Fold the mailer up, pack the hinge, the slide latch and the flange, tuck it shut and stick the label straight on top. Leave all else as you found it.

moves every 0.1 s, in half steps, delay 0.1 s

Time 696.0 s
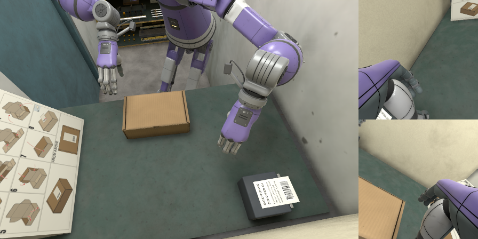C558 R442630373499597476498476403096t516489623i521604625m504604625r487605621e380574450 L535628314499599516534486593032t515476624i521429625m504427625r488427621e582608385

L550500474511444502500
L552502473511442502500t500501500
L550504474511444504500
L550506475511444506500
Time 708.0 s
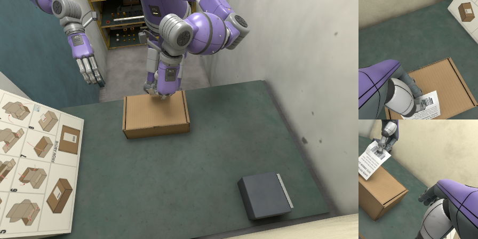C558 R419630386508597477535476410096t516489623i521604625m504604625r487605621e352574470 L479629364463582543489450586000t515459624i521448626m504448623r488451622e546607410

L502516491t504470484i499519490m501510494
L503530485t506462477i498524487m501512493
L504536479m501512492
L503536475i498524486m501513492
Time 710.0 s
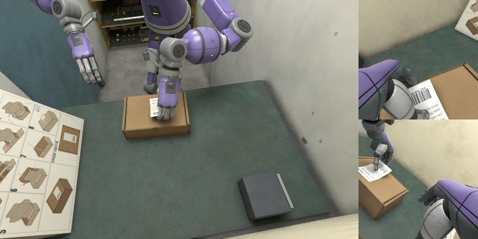C558 R419630386509597477535476410096t516489623i521604625m504604625r487605621e352574470 L480647354472596499487497599033t515475624i521423624m504431625r488430622e555616418

L498506511468500492500i500507501
L498504509470500494500i500505501
L497504507481502496500
Lt500497500i500501500m500501500
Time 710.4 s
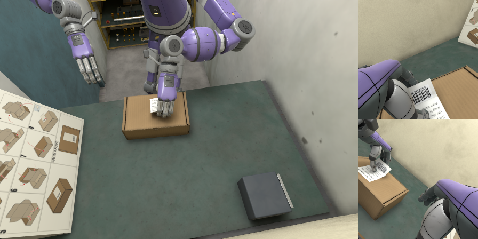C558 R419630386509597477535476410096t516489623i521604625m504604625r487605621e352574470 L480648356476595478487519597030t515475624i521430625m504431625r488430622e557619421

L500500500498500500500t500492499i500503499m500502500
Lt500491498i500504499m500503499
Lt500496499m500501499
Lt500502500i500501500
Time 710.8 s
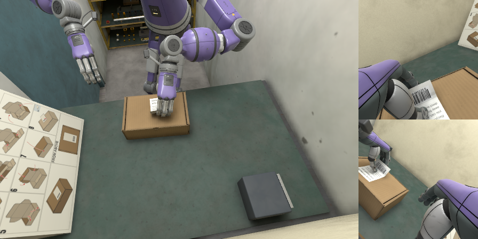C558 R419630386508597477535476410096t516489623i521604625m504604625r487605621e352574470 L479648356476594476488521597020t515468623i521433625m504433625r488430622e557619421

L500504500t500504501i500499500m500499500
L500506500t500504501m500499501
L500508500t500503501i500498501
L500508500t500503501
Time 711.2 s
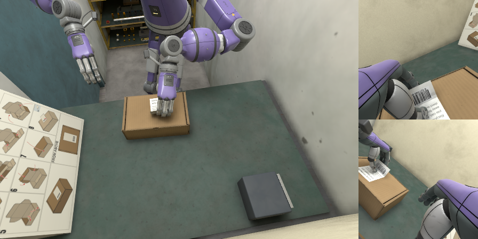C558 R419630386508597477535476410096t516489623i521604625m504604625r487605621e352574470 L479649356476594476488521597024t515471624i521433625m504432625r488430622e557619421

hold
hold
Lm500499500
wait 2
Lt500503500
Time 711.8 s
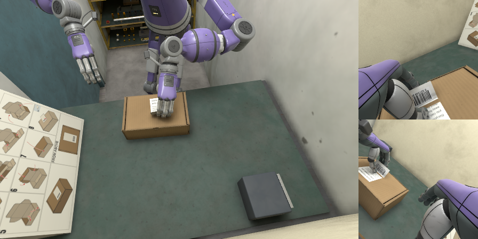C558 R419630387508597477535476410096t516489623i521604625m504604625r487605621e352574470 L480649356476594476488521597025t516471624i521432626m504431625r488430622e557619421

L499506496
L501506475503502493500
L505504452503502487500
L506504438503504485500
L508504437505504483500
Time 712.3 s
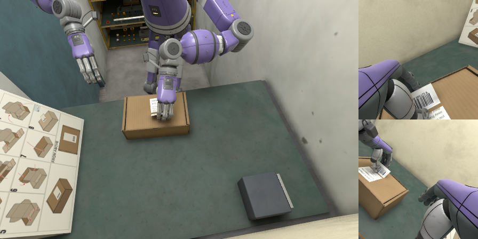C558 R419630387508597477535476410096t516489623i521604625m504604625r487605621e352574470 L480649350481596478490520597028t516474624i521432626m504431625r488430622e553619418

L519506451506502478500t499500500i500499500
L525504472507502476500
L495500505499500504500
Lt498502501
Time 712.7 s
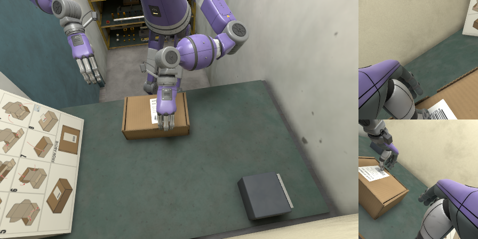C558 R419630386508597477535476410096t516489623i521604625m504604625r487605621e352574470 L484650341494598483494517598029t516475624i521431626m504431625r488430622e550617415

hold
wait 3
Lt501502501
L502504500500500498500
L513504491503502487500
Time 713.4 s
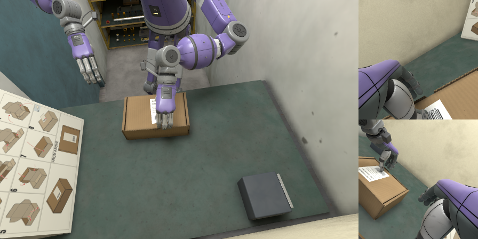C558 R419630386508597477535476410096t516489623i521604625m504604625r487605621e352574470 L481649343487597481493518598029t514475625i521431626m504431625r488430622e550618416

L522506487505504476500t501503500
L522506508506502478500
L515506536503500487500
L505504554t498504500
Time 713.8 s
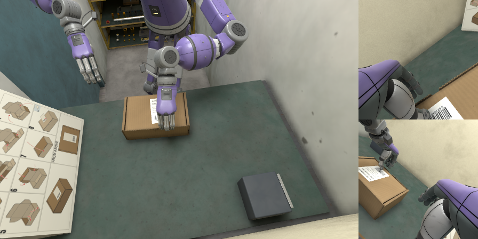C558 R419630386508597477535476410096t516489623i521604625m504604625r487605621e352574470 L485650344499599484496516599028t517474624i521431626m504431625r488430622e550617415

L496504562t497505500
L492504563t497506501
L490506563t498507501
L490506563
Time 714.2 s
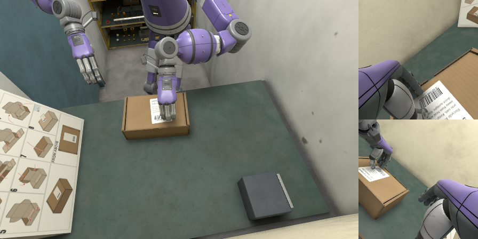C558 R419630386509597477535476410096t516489623i521604625m504604625r487605621e352574470 L485649356500599483496517599027t514473624i521431626m504431625r488430622e553618418

L486506560t499508501
L472506542t500509502
L457506519t500510502
L447506501t502511502
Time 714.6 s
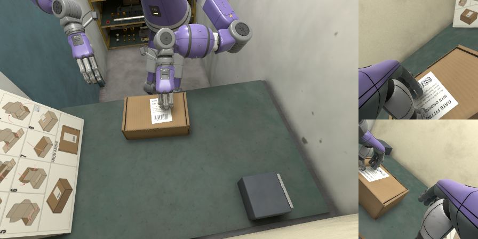C558 R419630387508597477535476410096t516489623i521604625m504604625r487605621e352574470 L481649365500599483496516599027t512473624i521431626m504431625r488430622e551620417

L448508484
L468508466t505508501
L490508449t507505501
L504508440t508501501
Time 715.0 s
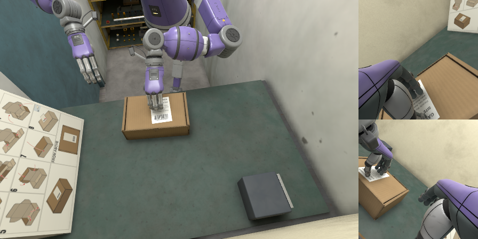C558 R419630387508597477535476410096t516489623i521604625m504604625r487605621e352574470 L473649361500599485497515599038t511484625i521431626m504431625r488430622e543621413

L509506435t507495501
L509506435t504492500
L510504437t502491499
L510504437t500491499
